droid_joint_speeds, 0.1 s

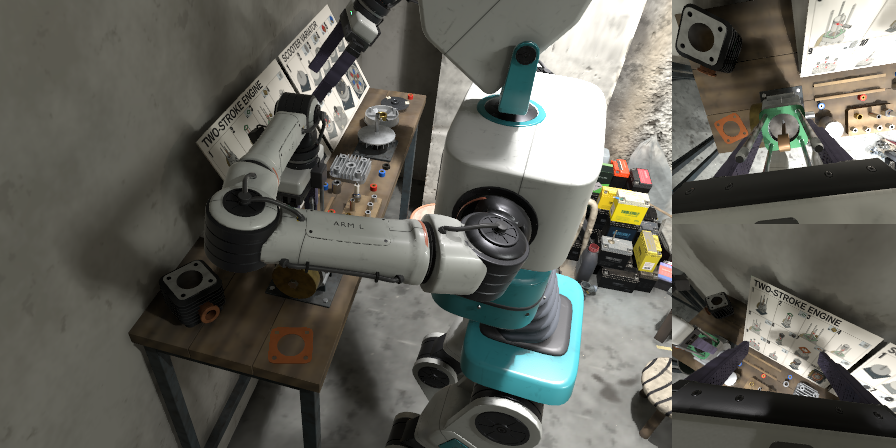R joints 106 58 -69 118 -87 86 36, 477 -182 329, 53 27 -81, 46 -89 0, 128. L joints 102 28 -94 110 -80 88 87, 394 77 140, 0 0 -100, 10 -99 0, 81. Torso joints 343. Base. Camera 34 773 824, 29 -70 -65, -92 -39 0

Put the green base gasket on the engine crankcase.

[0.00, 0.00, 0.00, 0.00, 0.00, 0.00, 0.00, 0.00, 0.00, 0.00, 0.00, 0.00, 0.00, 0.00, 0.00, 0.28, 0.000, 0.000, 0.000, 0.00]
